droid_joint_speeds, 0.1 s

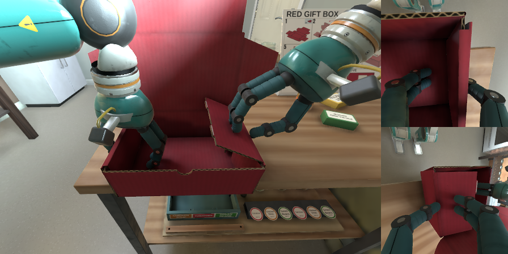R joints 64 70 -68 116 98 -49 -35, 394 -122 98, 4 56 -83, 4 82 57, 26, tips 0 -16 141, 12 26 147, -12 26 147. L joints 61 35 -60 100 -119 98 152, 413 90 21, 2 6 -100, 15 99 6, 50, tips 0 34 145, 12 -33 146, -12 -33 146. Torso joints 486. Base. Head -4 37. Camera 192 -6 257, 80 -6 -60, -7 -100 0

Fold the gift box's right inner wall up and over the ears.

[0.41, -0.31, -0.22, 0.00, -0.46, -0.61, 0.65, 0.53, 0.000, -0.022, -0.004, 0.000, -0.013, -0.001, 0.000, 0.000, 0.000, 0.01, 0.00, 0.00, -0.01, 0.00, 0.00, 0.00, 0.55, 0.000, 0.000, 0.000, 0.000, 0.000, 0.000, 0.000, 0.000, 0.000, -0.001, 0.000, 0.000, 0.00, 0.00, 0.00]
